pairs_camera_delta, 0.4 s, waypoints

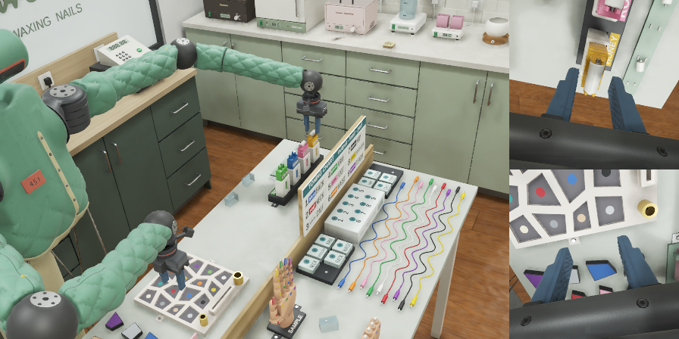R -233 323 1498, 8 82 57, 85 24 -47, 50. L 230 -160 2081, 9 82 57, -85 -24 48, 34. Base. Camera 1246, -9 -82 -57

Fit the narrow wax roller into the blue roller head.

R: position x=-1 y=+0 z=+0 rotation rx=+0.0 ry=-0.1 rz=+0.0 | L: position x=-28 y=-38 z=+2 rotation rx=-0.4 ry=-4.2 rz=-2.9 | base forward=+0 left=+0 turn_left=+0.0
